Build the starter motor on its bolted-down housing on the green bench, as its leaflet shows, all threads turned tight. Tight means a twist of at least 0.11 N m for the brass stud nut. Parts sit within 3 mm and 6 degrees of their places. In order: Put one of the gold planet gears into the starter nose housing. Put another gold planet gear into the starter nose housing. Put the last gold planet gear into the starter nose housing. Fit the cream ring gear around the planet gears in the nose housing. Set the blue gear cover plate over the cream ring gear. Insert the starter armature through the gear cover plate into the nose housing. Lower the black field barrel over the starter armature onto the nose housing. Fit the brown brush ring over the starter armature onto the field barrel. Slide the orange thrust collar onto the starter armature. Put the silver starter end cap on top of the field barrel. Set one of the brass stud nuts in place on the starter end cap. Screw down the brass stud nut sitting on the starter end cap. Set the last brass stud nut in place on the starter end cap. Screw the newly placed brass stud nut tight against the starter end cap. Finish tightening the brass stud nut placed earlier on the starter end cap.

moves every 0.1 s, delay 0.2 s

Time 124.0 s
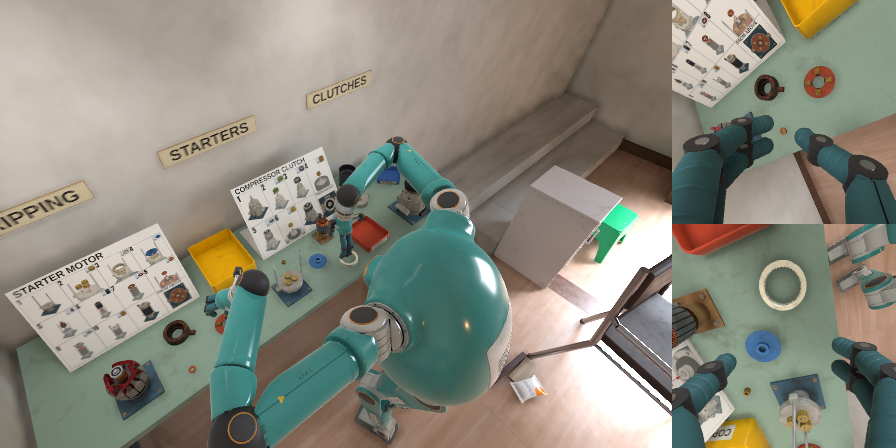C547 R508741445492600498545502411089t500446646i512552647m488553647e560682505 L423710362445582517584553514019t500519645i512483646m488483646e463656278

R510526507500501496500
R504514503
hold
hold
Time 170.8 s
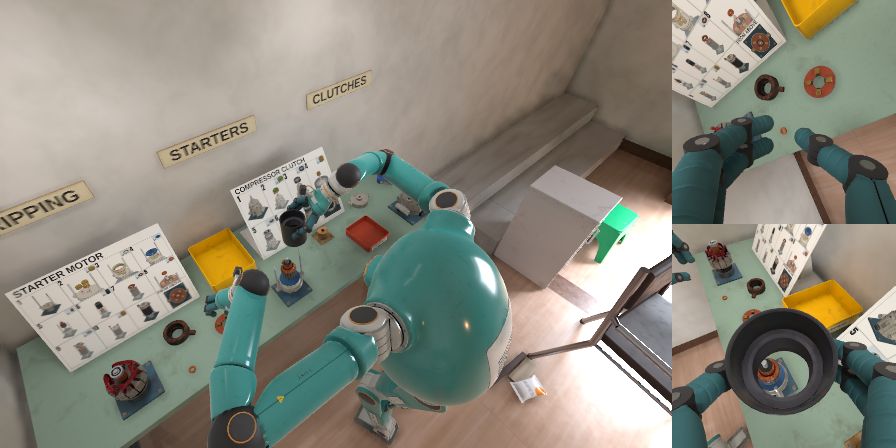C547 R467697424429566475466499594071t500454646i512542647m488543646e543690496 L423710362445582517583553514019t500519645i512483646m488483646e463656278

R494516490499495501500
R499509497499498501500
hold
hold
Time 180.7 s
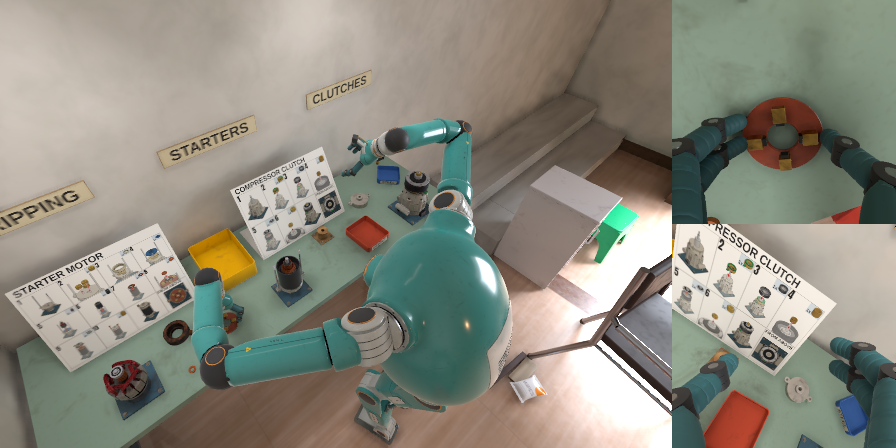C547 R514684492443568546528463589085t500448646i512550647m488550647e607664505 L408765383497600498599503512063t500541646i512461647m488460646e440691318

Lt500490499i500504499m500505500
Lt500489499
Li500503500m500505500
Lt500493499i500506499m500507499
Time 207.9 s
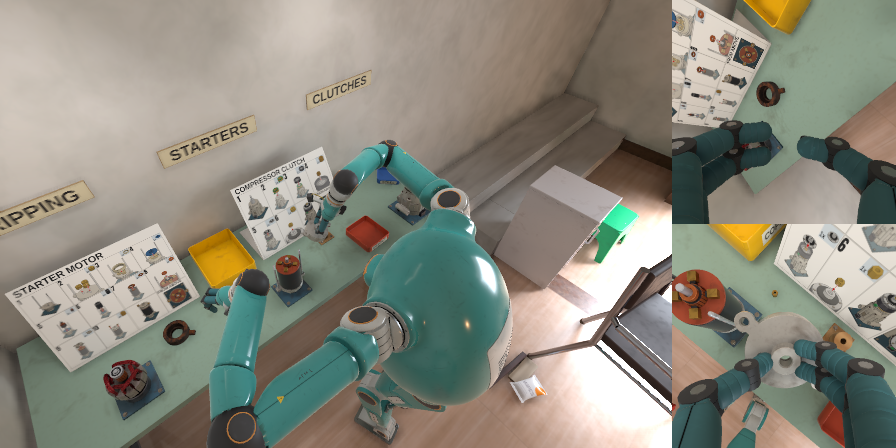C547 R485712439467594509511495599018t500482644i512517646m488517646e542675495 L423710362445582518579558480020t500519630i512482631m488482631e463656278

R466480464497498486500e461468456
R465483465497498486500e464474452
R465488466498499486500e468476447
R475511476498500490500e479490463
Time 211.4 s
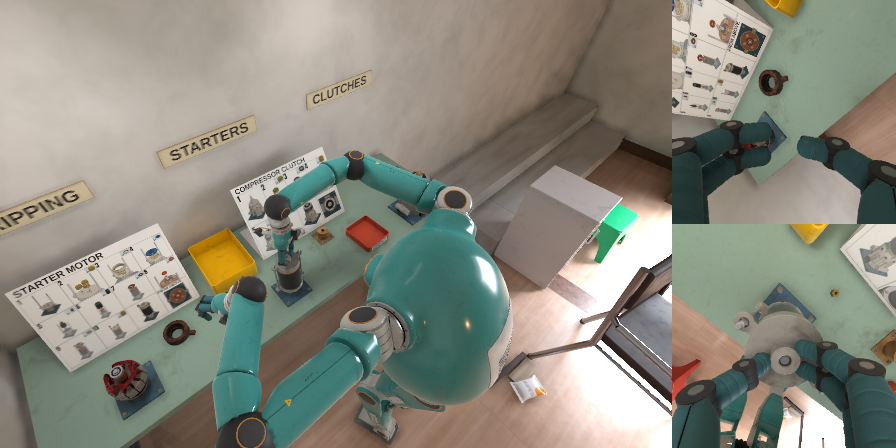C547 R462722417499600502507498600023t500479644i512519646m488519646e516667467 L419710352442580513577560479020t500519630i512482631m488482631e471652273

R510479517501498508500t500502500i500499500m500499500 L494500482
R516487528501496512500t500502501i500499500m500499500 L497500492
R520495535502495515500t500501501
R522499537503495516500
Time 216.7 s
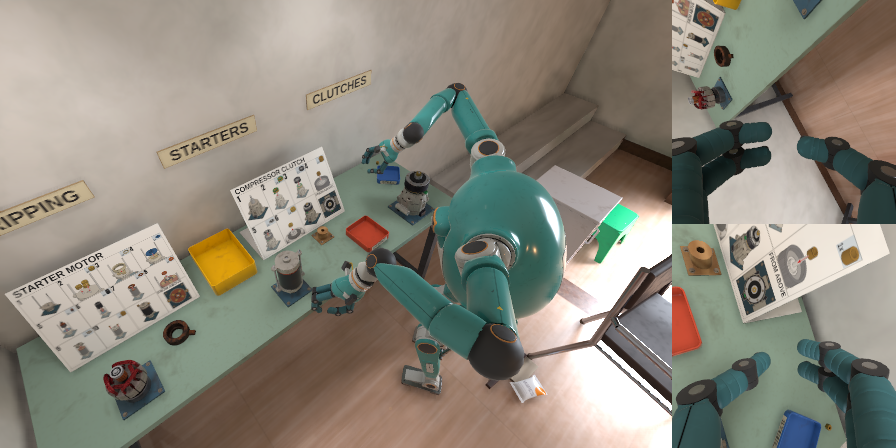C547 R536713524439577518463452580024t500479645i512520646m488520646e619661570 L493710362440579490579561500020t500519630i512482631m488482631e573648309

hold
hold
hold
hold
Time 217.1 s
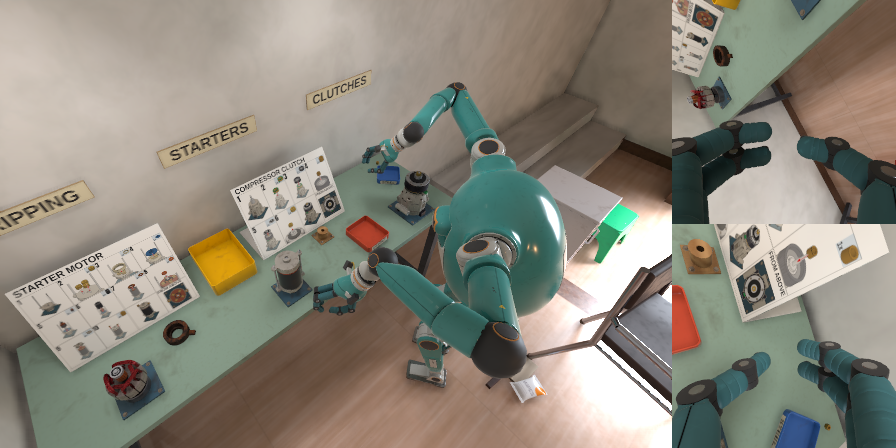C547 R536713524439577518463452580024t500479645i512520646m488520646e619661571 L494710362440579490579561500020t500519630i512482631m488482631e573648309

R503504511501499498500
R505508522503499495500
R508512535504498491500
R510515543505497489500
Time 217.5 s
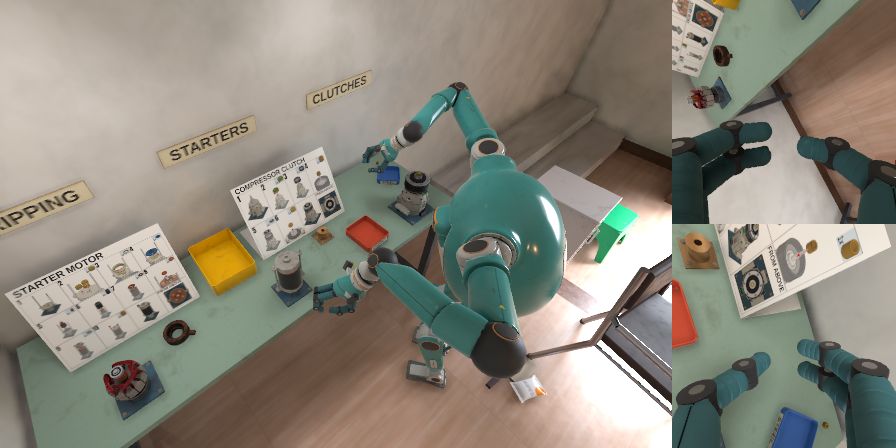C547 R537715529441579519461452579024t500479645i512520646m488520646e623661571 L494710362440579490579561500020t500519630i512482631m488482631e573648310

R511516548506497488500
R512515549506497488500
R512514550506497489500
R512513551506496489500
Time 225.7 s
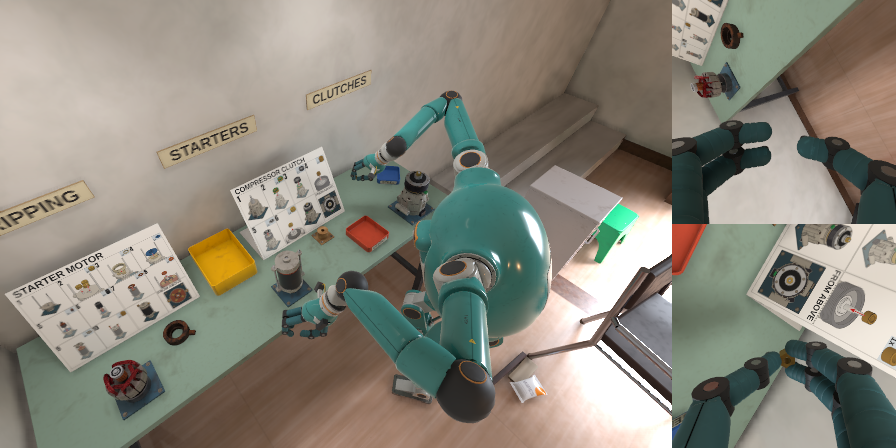C547 R521725517445580524419442509002t500489645i512509646m488508646e607662552 L472710342440579490580561500020t500519630i512482631m488482631e551648290

B521537500
B520536500
B519535500
B519533500
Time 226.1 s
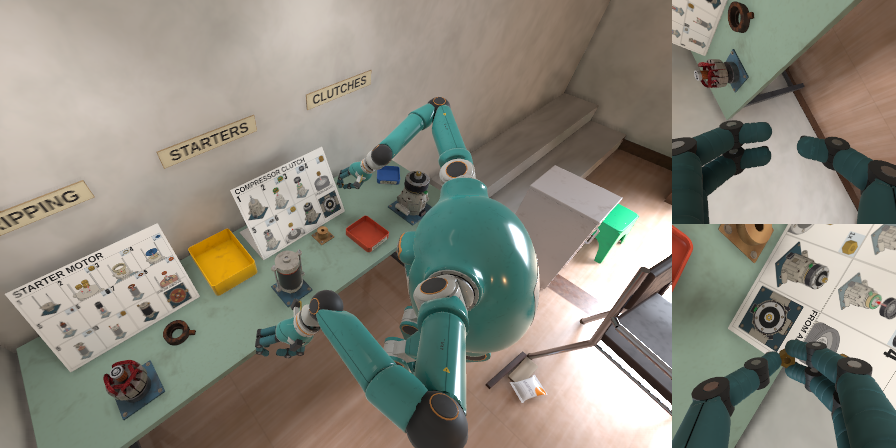C547 R507725505445580524419442509002t500489645i512509646m488508646e593662540 L458710329440579490580561500020t500519630i512482631m488482631e537648277

B518531500
B516528500
B514525500
B512522500
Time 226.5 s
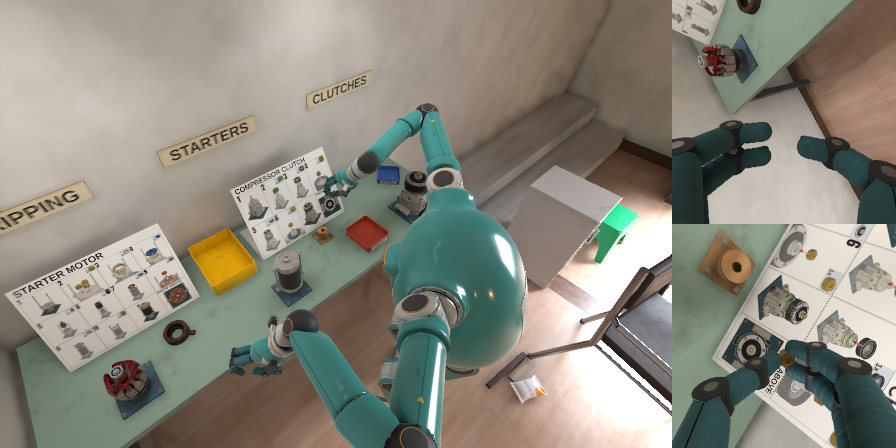C547 R495725494445580524419442509002t500489645i512509646m488508646e582662529 L446710319440579490580561500020t500519630i512482631m488482631e525648267

Ri500493497m500495498 B510518500
B507513500
B505508500
B502504500
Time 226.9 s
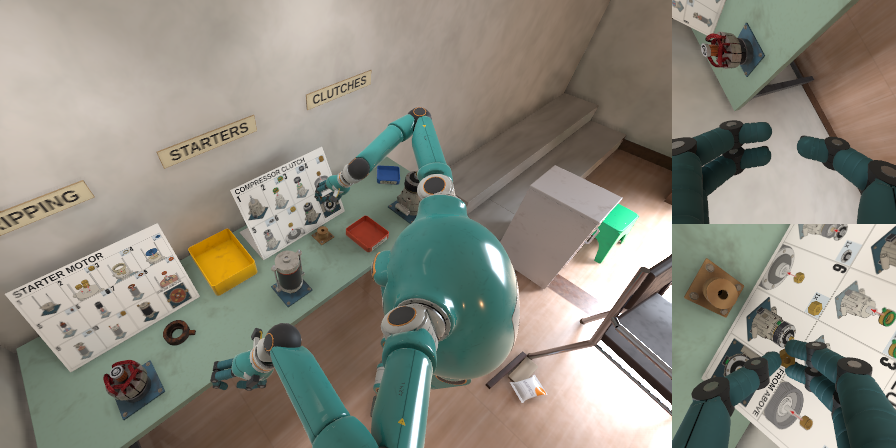C547 R488725488445580524419442509002t500489645i512509646m488508646e575662523 L439710312440579490580561500020t500519630i512482631m488482631e519648260

hold
Rt500505498i500494498m500497499
Ri500495498
hold
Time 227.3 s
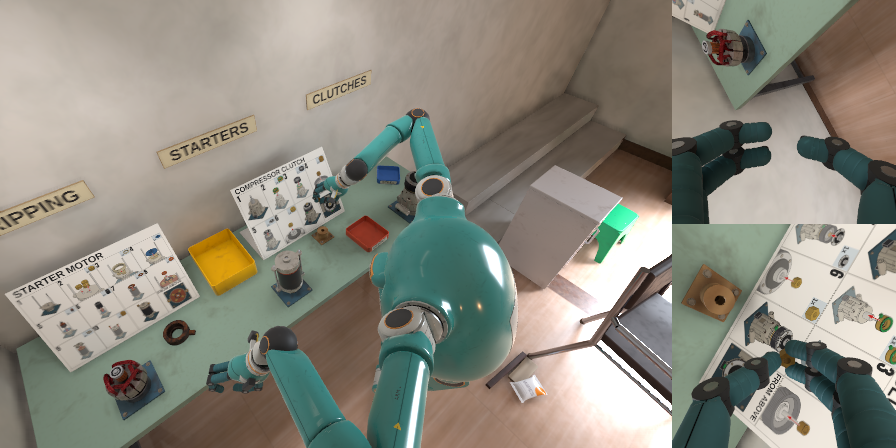C547 R488725487445580524419442509003t500489645i512509646m488508646e574662522 L438710312440579490579561500020t500519630i512482631m488482631e518648259

Rt500505498
hold
hold
R498498491500498497500
R496496481500496494500
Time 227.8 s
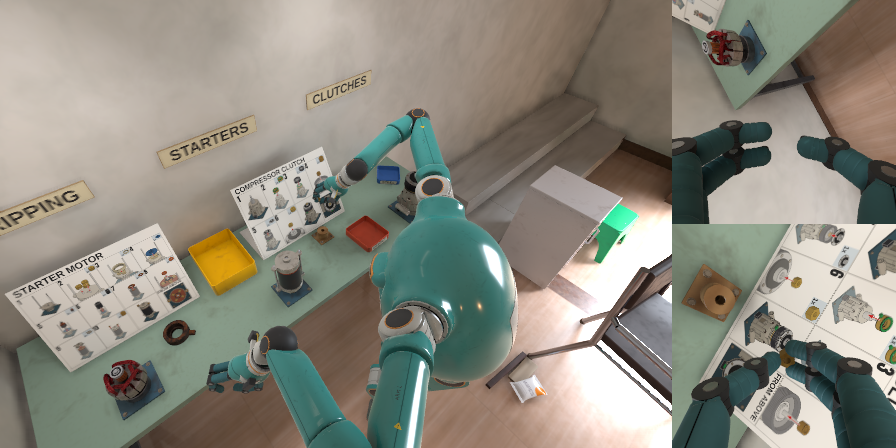C547 R488725487445580524419442509003t500489645i512509646m488509647e574662522 L438710312440579490579561500020t500519630i512482631m488482631e518648259

R492493469500494490500
R490491460500492487500
R490490455499490486500
R490489454497489487500
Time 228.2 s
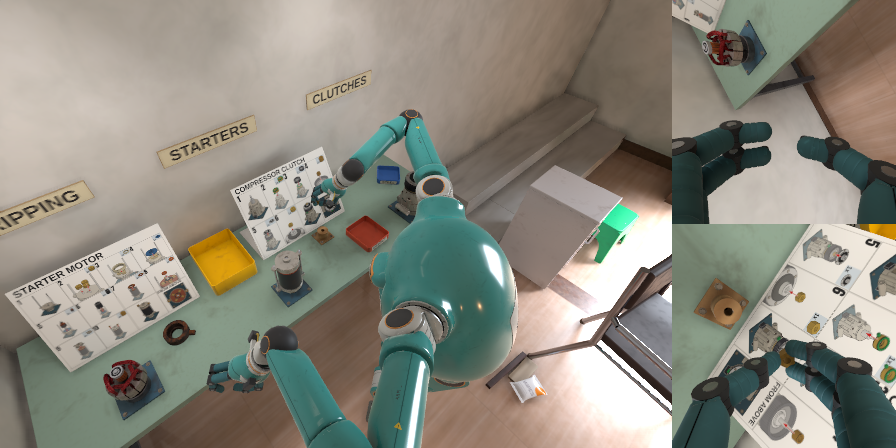C547 R486723477453586520413451503003t500489645i512509646m488509647e559663520 L438710312440579490579561500020t500519630i512482631m488482631e518648259

R490489454495488489500e460495482
R489490454494488490500e462496480
R489490454495488489500e461497477
R489490454497489488500e459497472
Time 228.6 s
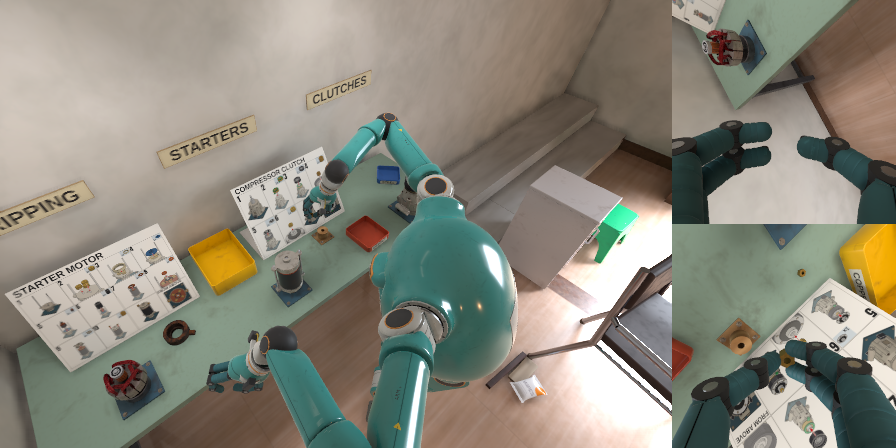C547 R481718457467594509406468489003t500489645i512509646m488509647e540662513 L438710312440579490579561500020t500519630i512482631m488482631e518648259

R489490456498489487500e460497468
R490492458499490486500e462497465
R491495461500491487500
R492498466500491489500
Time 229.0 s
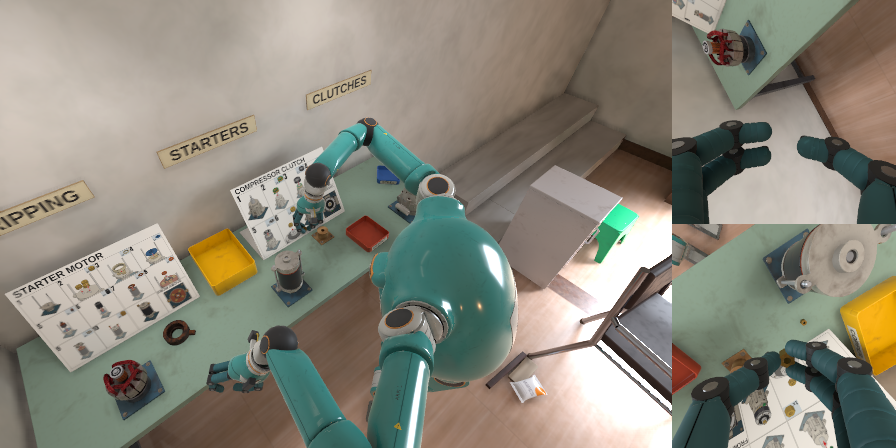C547 R476714437485599500405485474003t500489645i512509646m488509647e522661499 L438710312440579490579561500020t500519630i512482631m488482631e518648259

R495505476500494492500
R497511487500497496500
R499509496
R500504500499500500500
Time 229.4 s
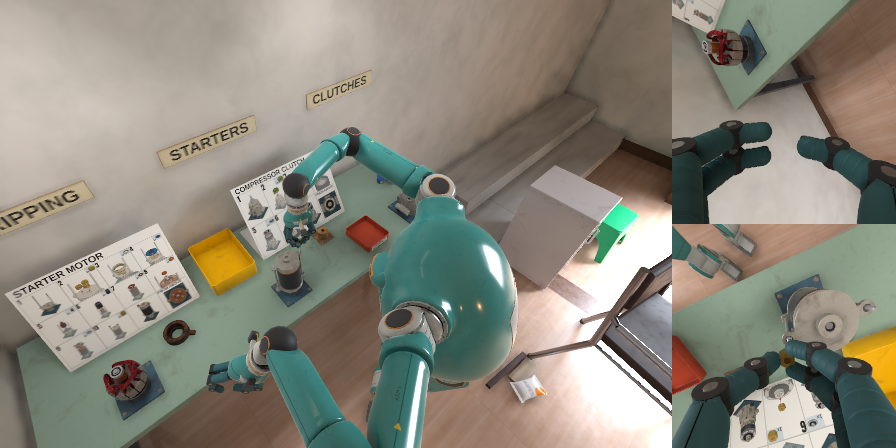C547 R474715425500600500407500464003t500489645i512509646m488509647e512662488 L438710312440579490580561500020t500519630i512482631m488482631e518648259

hold
hold
hold
R498500502
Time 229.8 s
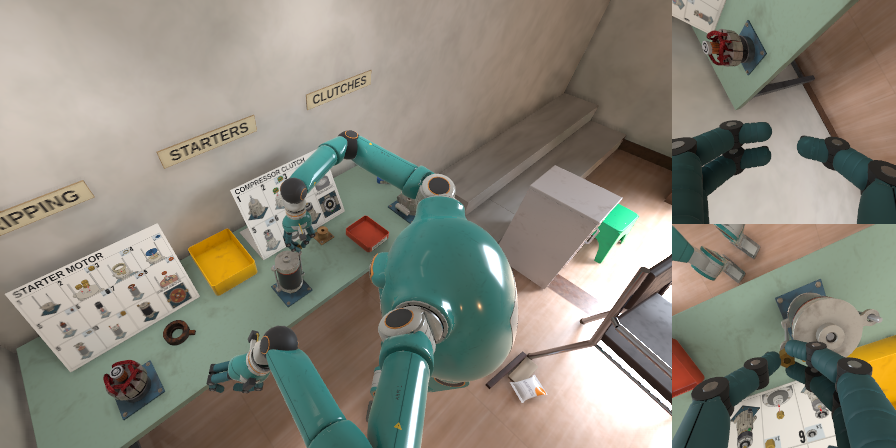C547 R473716424500600499407500464003t500489645i512509646m488509647e513663488 L438710312440579490579561500020t500519630i512482631m488482631e518648259

R497501503500501500500
R498503503
R499505502500501500500
R499505501
R500505500
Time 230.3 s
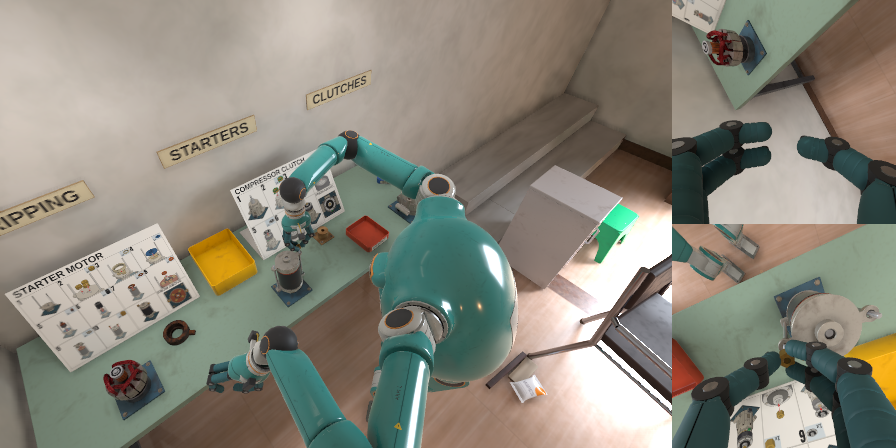C547 R473717425500600499406500465003t500489645i512509646m488509647e513664489 L438710312440579490579561500020t500519630i512482631m488482631e518648259

R500505500
R500506500
R500506500
R500505499
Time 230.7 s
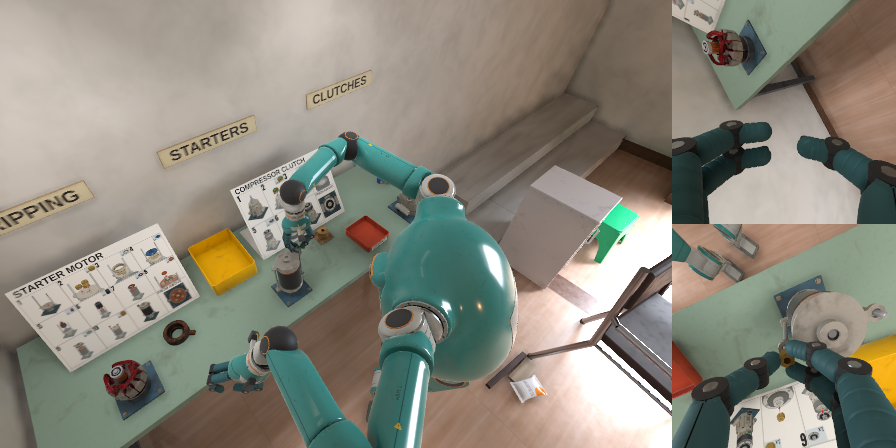C547 R472719425500600499406500465003t500489645i512509646m488509647e513665489 L438710312440579490579561500020t500519630i512482631m488482631e518648259

R500505499
R500505500
R500505500
hold
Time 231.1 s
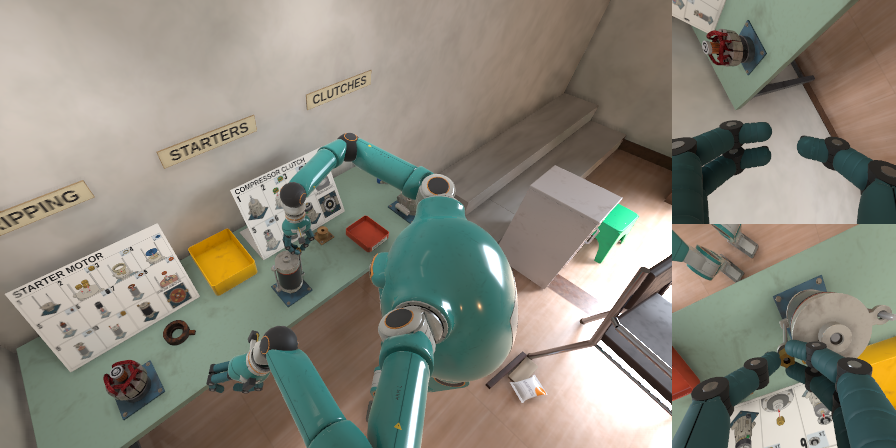C547 R473722425500600499406500465003t500489645i512509646m488509647e512666489 L438710312440579490579561500020t500519630i512482631m488482631e518648259

R500502500t500506498i500495498
Rt500507498i500494498m500496499
Rt500508497
R500502500500510500500t500511496i500492497m500494498
R500502499500531500500t500513494i500490496m500492497
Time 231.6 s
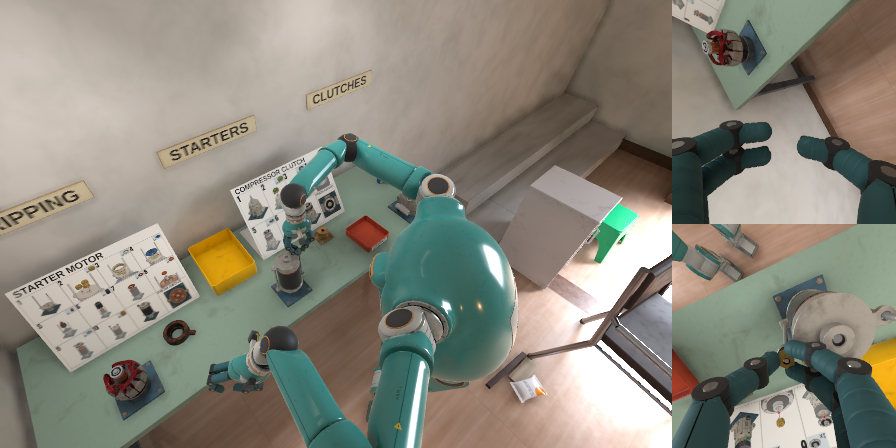C547 R473722425500600499406499465002t500489646i512508646m488508646e512666489 L438710312440579490579561500020t500519630i512482631m488482631e518648259

R500502499500547499500e500493498
R499502498500553499500m500491497
R499501498500554500500
R499501499500553500500
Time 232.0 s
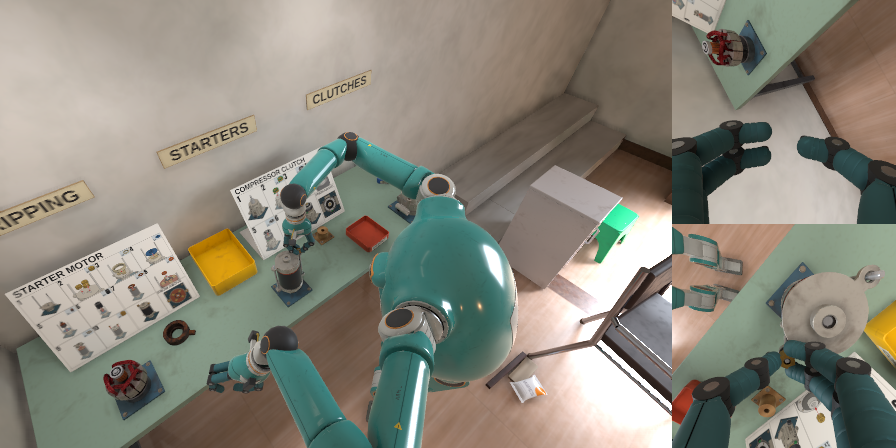C547 R473722425500600499403501525001t500489645i512508646m488508646e513664488 L438710312440579490579561500020t500519630i512482631m488482631e518648259

R498501499500553500500
R498501499500554500500
R498501499500554500500e500493498
R498501499500554500500
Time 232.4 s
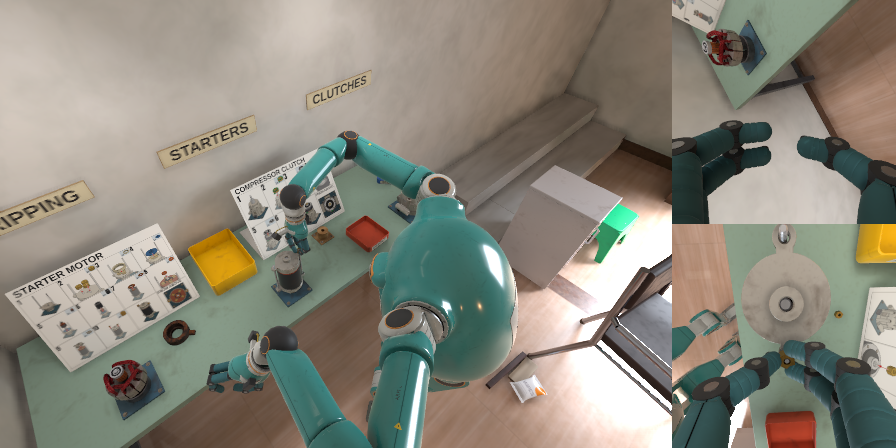C547 R472722424500600499450501587001t500490645i512508646m488508647e512663488 L438710312440579490579561500020t500519630i512482631m488482631e518648259

R498501499500554500500
R498501500500553500500
R498501500500553500500
R498501500500553500500e502492499
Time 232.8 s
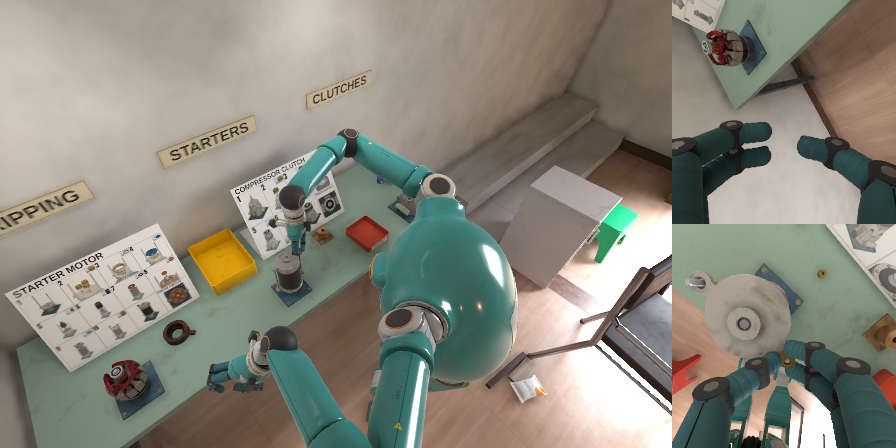C547 R472722424500600499528500596001t500490645i512508646m488508647e512660487 L438710312440579490579561500020t500519630i512482631m488482631e518648259

R498501501500553500500
R498501501500554500500
R499501501500553501500
R499501501500553501500
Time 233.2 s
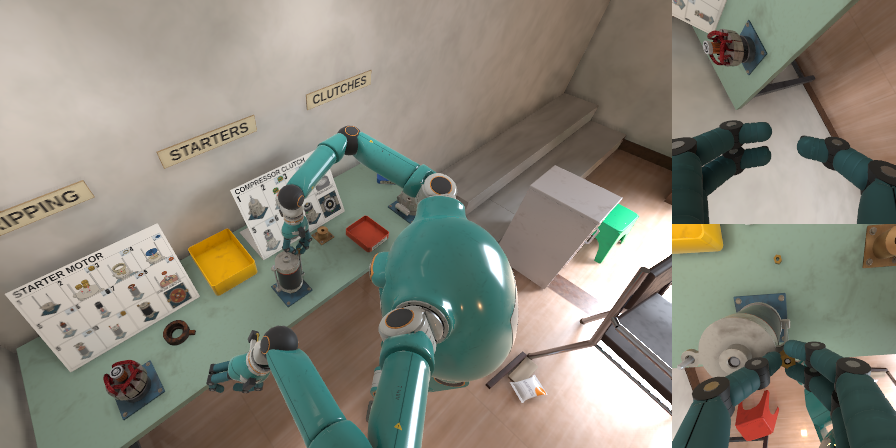C547 R471723425501600499589500546001t500490645i512508646m488508647e513657486 L438710312440579490579561500020t500519630i512482631m488482631e518648259

R499501501500553500500e502491499
R499501501500553500500
R500501501500553500500
R500501501500553500500
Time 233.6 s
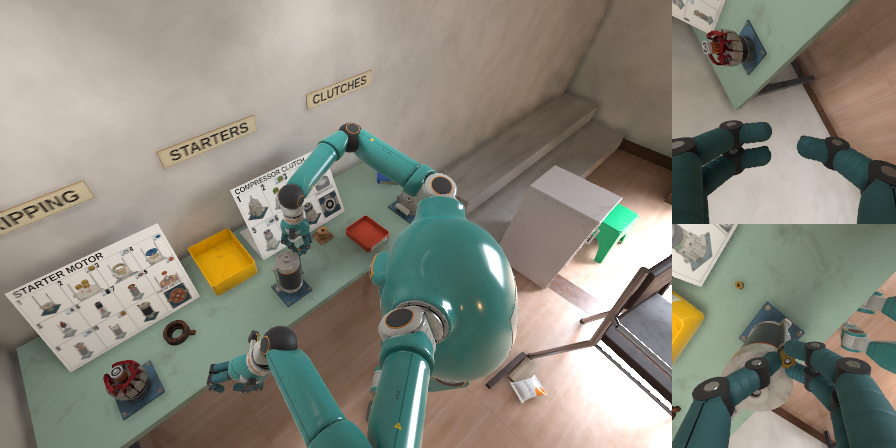C547 R471723425500600499595499468001t500490645i512508646m488508647e514654486 L438710312440579490580561500020t500519630i512482631m488482631e518648259

R500500501500553500500e502491498
R500500500500553500500
R500501500500553500500
R500500500500553501500
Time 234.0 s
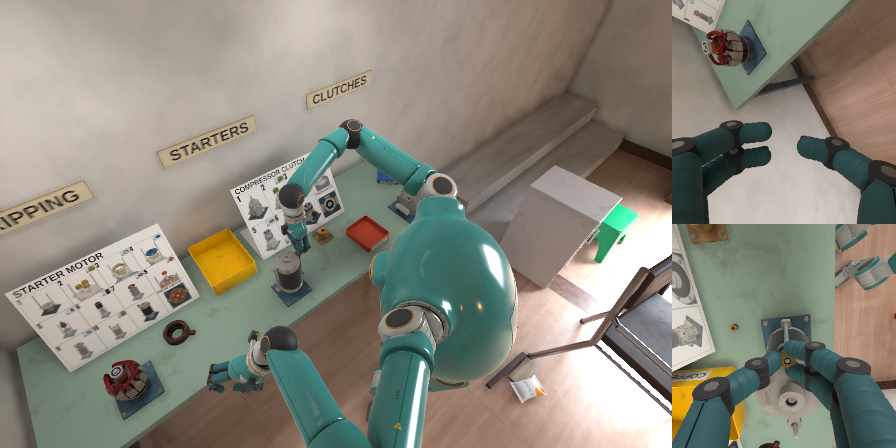C547 R472723426501600499543499410001t500490645i512508646m488508647e515650485 L438710312440579490579561500020t500519630i512482631m488482631e518648259

R500500500500543501500e503490498
R500500499500522500500
hold
hold
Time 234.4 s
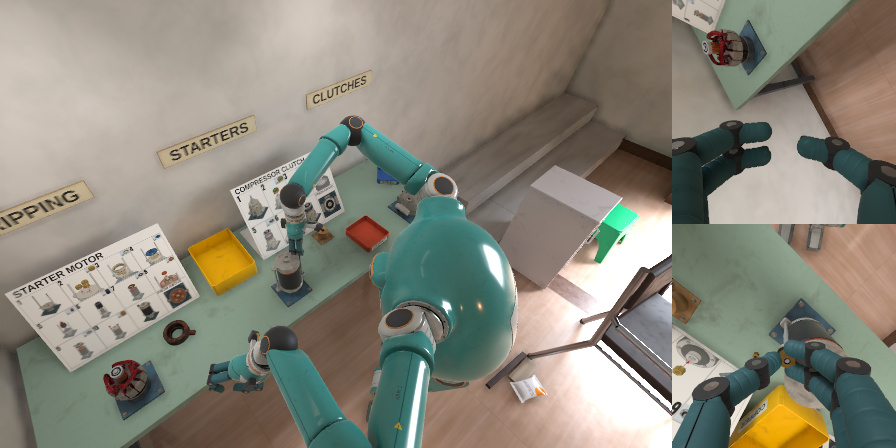C547 R472723426500600499485499401001t500490645i512508646m488508647e515647484 L438710312440579490579561500020t500519630i512482631m488482631e518648259

R499500500500500500500t500510496i500492497m500493497
Rt500504499i500497499m500497499
Rt500499500i500501500m500501500
Rt500498500i500502500m500502500
Rt500497500i500503500m500503500
Rt500496500i500504500m500504500
Rt500495500i500506500m500508500
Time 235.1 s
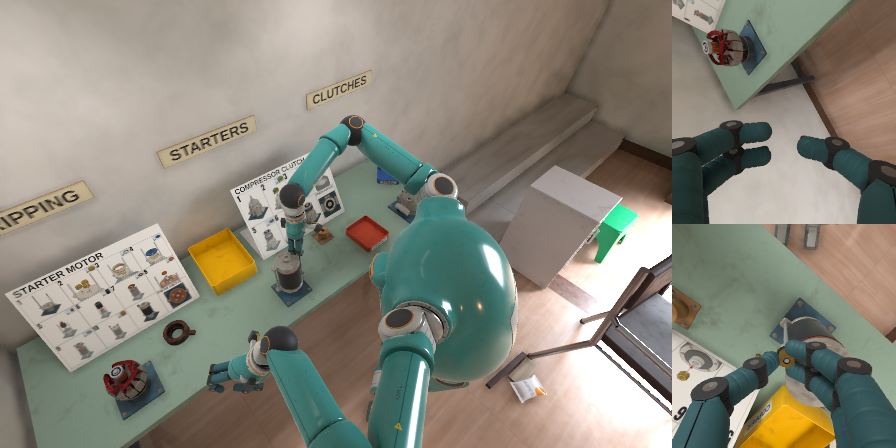C547 R472723426500600499485499401005t500487646i512510646m488509647e515647484 L438710312440579490579561500020t500519630i512482631m488482631e518648259

Rt500497500i500506500m500506500
Ri500505500
Ri500502500
Ri500499500m500500499
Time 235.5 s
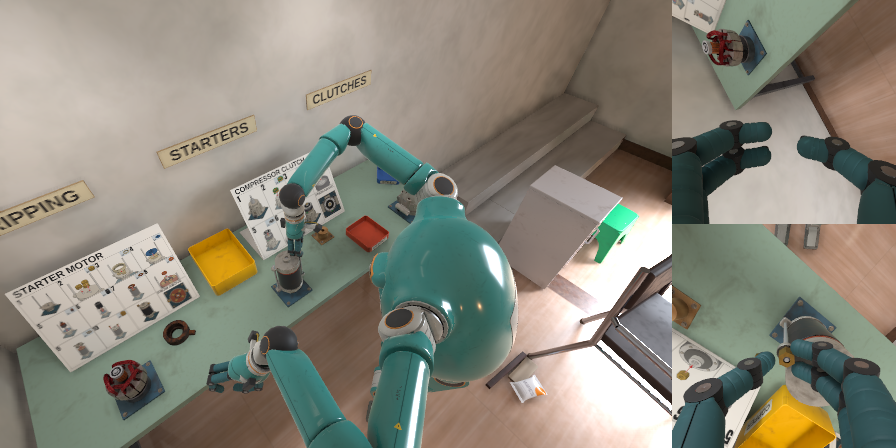C547 R472723426500600499485499401016t500483646i512516646m488516647e515647484 L438710312440579490579561500020t500519630i512482631m488482631e518648259

hold
R500500500500499500500
R500499500500493500500
R500498500500484500500
R499498500500469500500
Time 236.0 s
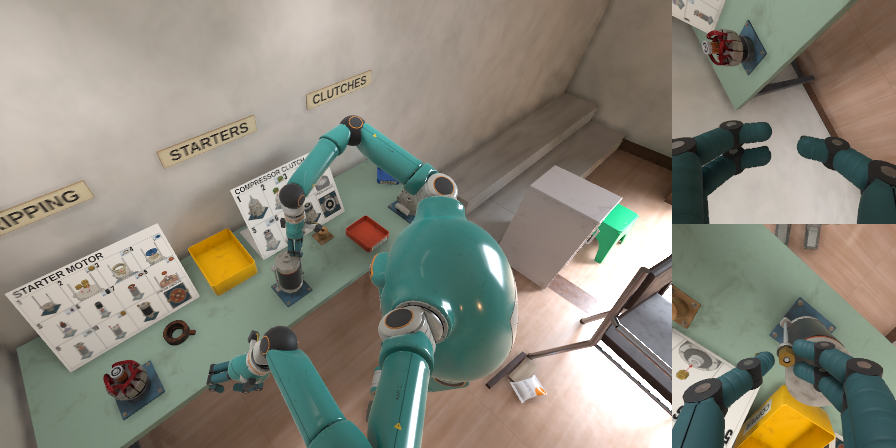C547 R472722426500600499489499401016t500483646i512516646m488516646e515647484 L438710312440579490579561500020t500519630i512482631m488482631e518648259

R499500500500454500500
R499501500500447500500
R499500499500446500500
R499500499500446500500e498507501
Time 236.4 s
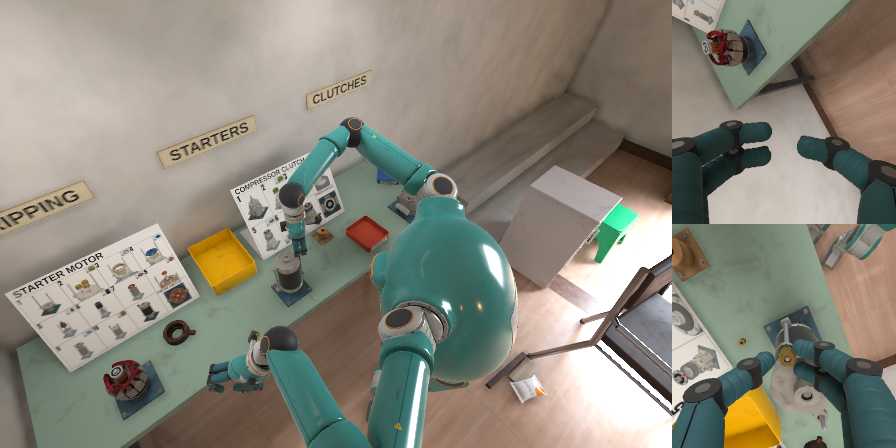C547 R472722426500600499549499413016t500483646i512516646m488516646e515651486 L438710312440579490579561500020t500519630i512482631m488482631e518648259

R499500498500445500500
R499500498500445500500
R500500499500446500500
R500500499500446500500
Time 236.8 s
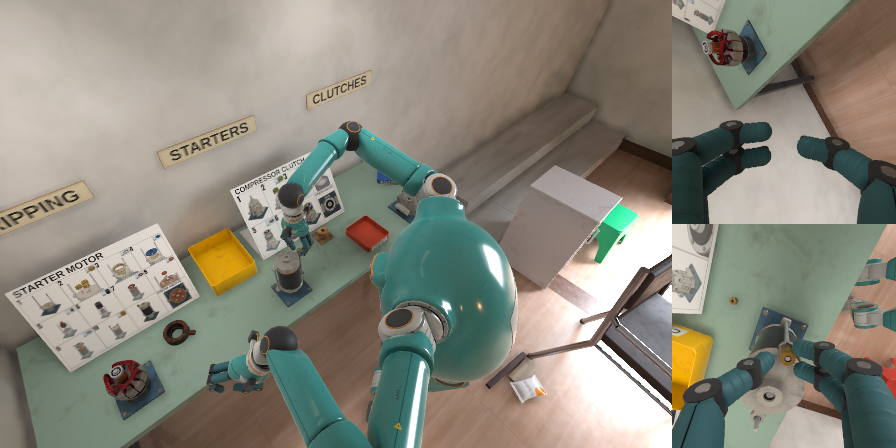C547 R471722425500600499597499477016t500483646i512516646m488516646e514654486 L438710312440579490579561500020t500519630i512482631m488482631e518648259

R501500499500445500500e498506500
R501501498500446500500
R501500499500446500500
R501500499500445500500
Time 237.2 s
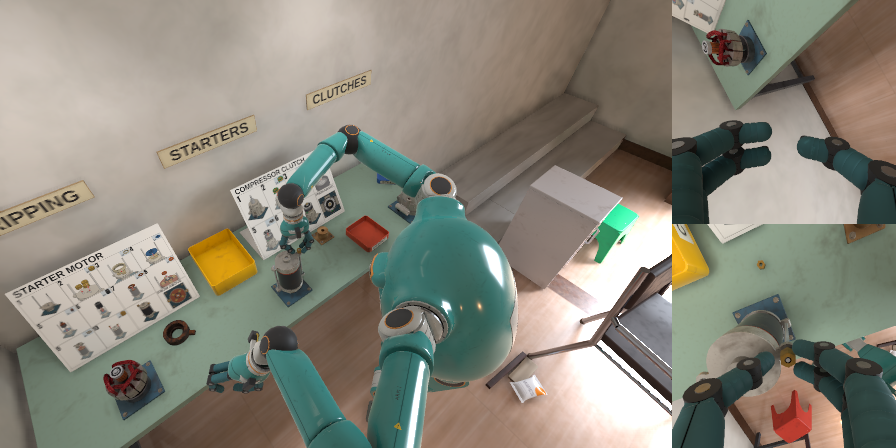C547 R471722425501600499583500556016t500483646i512516646m488516646e513658487 L438710312440579490580561500020t500519630i512482631m488482631e518648259

R501500499500445501500e500504501
R501501500500446501500
R501500500500446500500
R502501500500446500500
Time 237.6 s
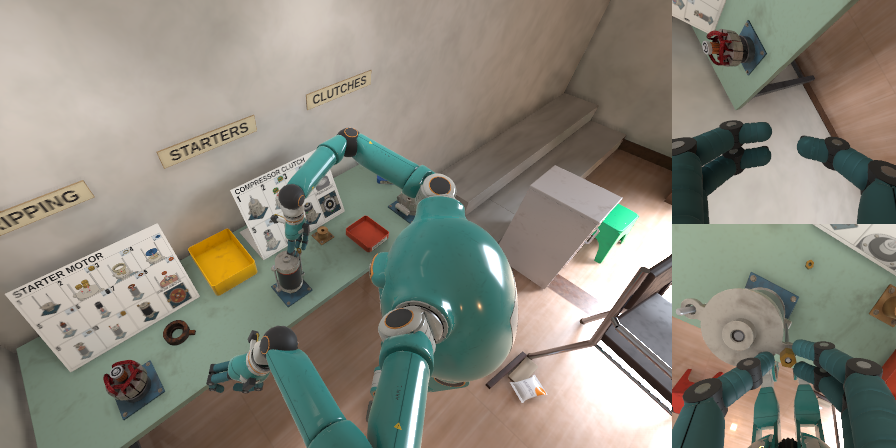C547 R472722424500600499515501599016t500483646i512516646m488516646e513660487 L438709312440579490579561500020t500519630i512482631m488482631e518648259

R501500501500445500500
R501500501500445500500
R501500501500446500500e500503501
R501500501500446500500
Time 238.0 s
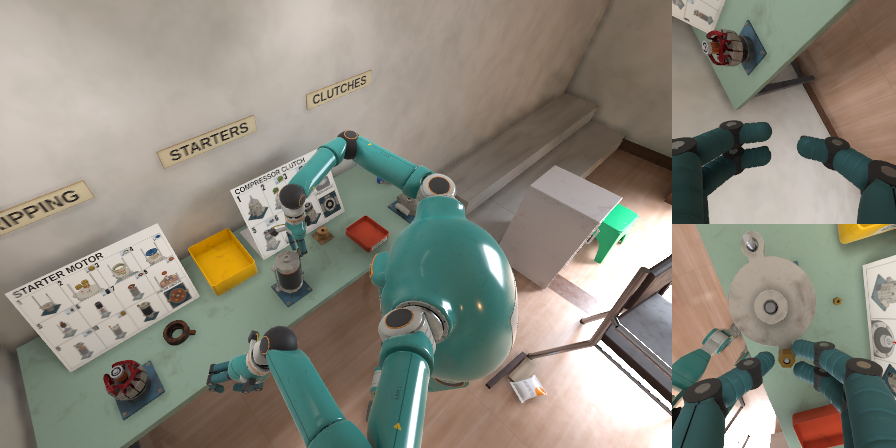C547 R472722424500600499437501578016t500483646i512516646m488516646e512664488 L438710312440579490579561500020t500519630i512482631m488482631e518648259

R501500501500445500500
R501500501500445500500
R500500501500447500500
R500501501500459500500
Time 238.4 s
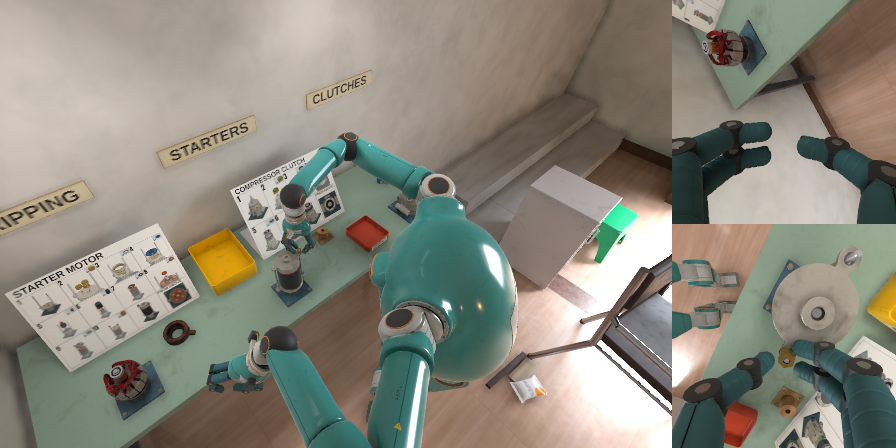C547 R473722425500600499400500507016t500483646i512516646m488516646e512666489 L438710312440579490579561500020t500519630i512482631m488482631e518648259

R500502501500474500500
R500501500500488500500
R500501500500496500500
hold
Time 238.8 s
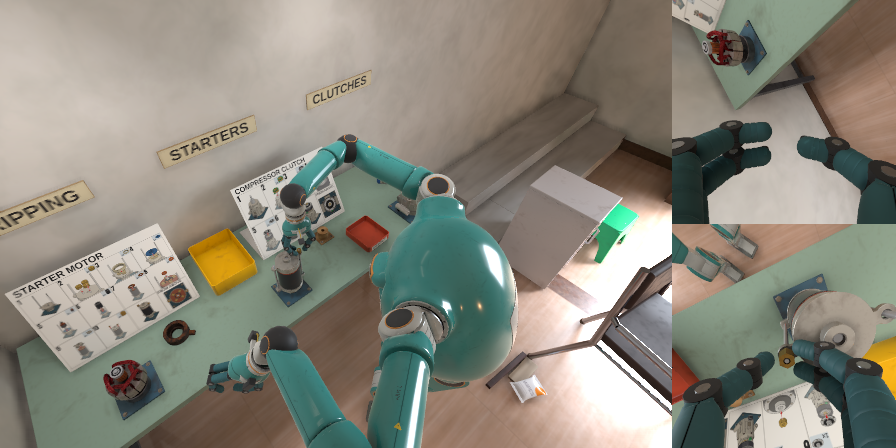C547 R473722425500600499407500464016t500483646i512516646m488516646e512667489 L438710312440579490579561500020t500519630i512482631m488482631e518648259

R500500500
hold
R500499500500499500500
Rt500505499i500497500m500498500
R501500500500499500500t500506499i500496500m500496500
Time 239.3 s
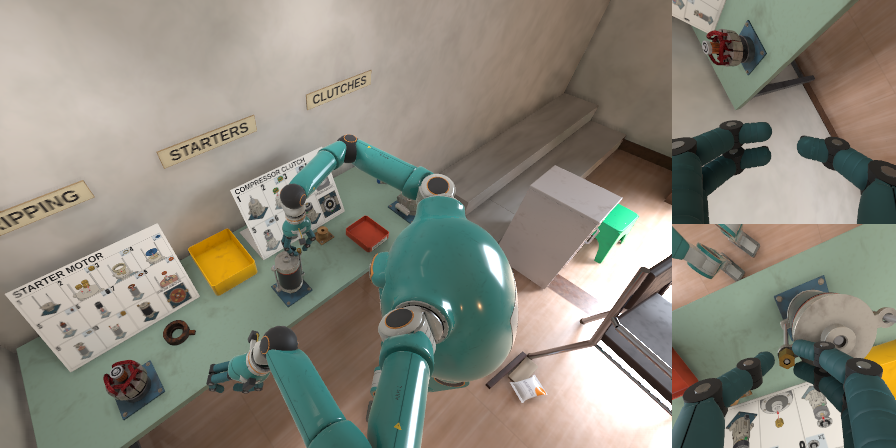C547 R473722425500600499407500463016t500483646i512516646m488516646e512667489 L438710312440579490579561500020t500519630i512482631m488482631e518648259

R501500500t500506500
Rt500505500i500496500m500496500
Rt500504500i500496500m500496500
Rt500499500i500496500m500496500
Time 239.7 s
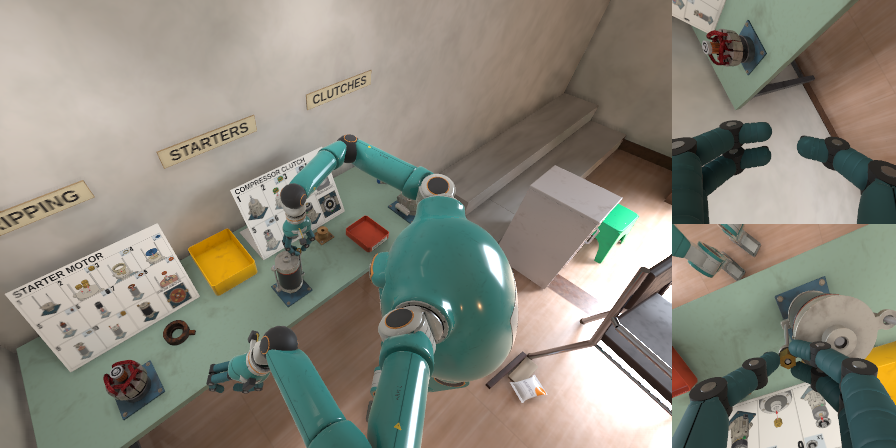C547 R473722425500600499408500462007t500489646i512512646m488513646e512667489 L438710312440579490579561500020t500519630i512482631m488482631e518648259

Rt500499500i500501500m500495500
Ri500501500m500494500
Rt500508497i500496498m500496498
Rt500513494i500490496m500493496
Rt500514494i500489496m500492496
Rt500512495i500491497m500492496
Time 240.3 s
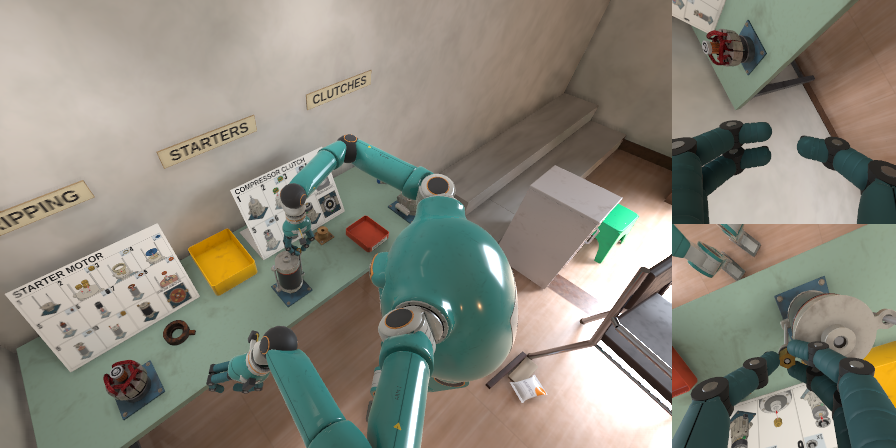C547 R473722425500600499408500462004t500489646i512510646m488510647e512667489 L438710312440579490580561500020t500519630i512482631m488482631e518648259

hold
Rm500491496
R500499500500502500500
R500499499500520500500e500494499
R500500499501541500500
